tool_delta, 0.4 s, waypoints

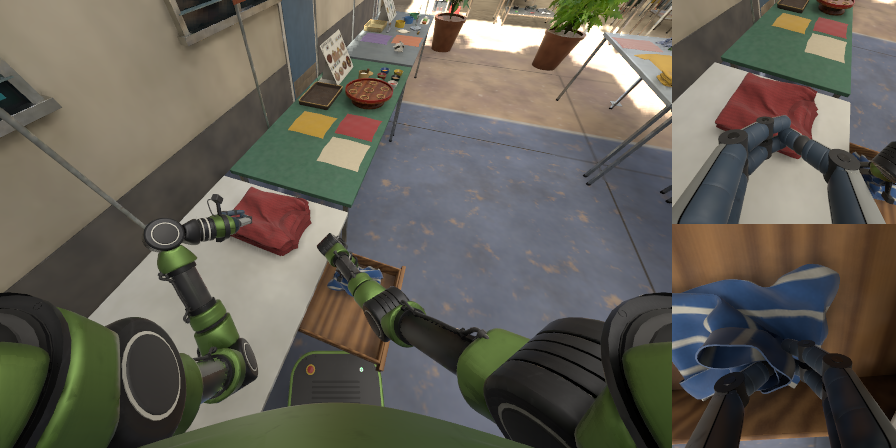R 49 951 396, 2 100 6, -94 0 35, 0, tips 0 -4 145, 12 6 147, -12 6 147. L -301 573 430, 8 64 76, 99 0 -10, 0, tips 0 3 140, 12 -2 146, -12 -2 146. Base. Head 0 55. Camera 1668, 0 82 57, 100 0 0

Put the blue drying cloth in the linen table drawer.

R501519513500495500501t500532477i500473484m500473484 L500500500500500500501t500500500i500501499m500501499 B500500500 E500499
